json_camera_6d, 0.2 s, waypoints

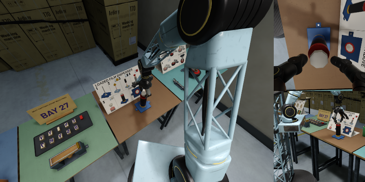R 55 12 888, 0 61 79, -49 -69 54, 51, tips 0 -39 176, 30 122 159, 0 36 178, -30 124 157. Camera 1710, 0 -62 -79
{"arm": {"position": [0.055, 0.012, 0.888], "rotation": [-0.873, 0.384, -0.301, -0.488, -0.689, 0.536], "gripper": 0.051, "thumb": [0.000, -0.039, 0.176], "index": [0.030, 0.122, 0.159], "middle": [0.000, 0.036, 0.178], "ring": [-0.030, 0.124, 0.157]}}

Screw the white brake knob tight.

{"arm": {"position": [0.055, 0.013, 0.888], "rotation": [-0.578, 0.641, -0.505, -0.816, -0.454, 0.357], "gripper": 0.051, "thumb": [0.000, -0.039, 0.176], "index": [0.030, 0.125, 0.156], "middle": [0.000, 0.036, 0.178], "ring": [-0.030, 0.124, 0.157]}}
